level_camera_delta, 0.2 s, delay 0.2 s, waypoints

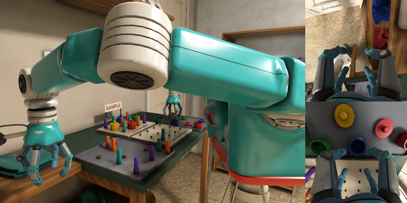R 127 290 1228, -1 100 0, 28 0 -96, 63, tips 0 -39 123, 38 0 123, 0 38 123, -38 0 123. L -251 251 453, 0 100 0, -100 0 -5, 60, tips 0 37 123, 37 0 123, 0 -37 123, -37 0 123. Base. Camera 363, 0 16 99, 100 -1 0

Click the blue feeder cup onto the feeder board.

R518514520500497500501t500500500i501500501m500500501r500500501 L500500500499499499501t500501500i501500500m500500500r500500500 B500500500
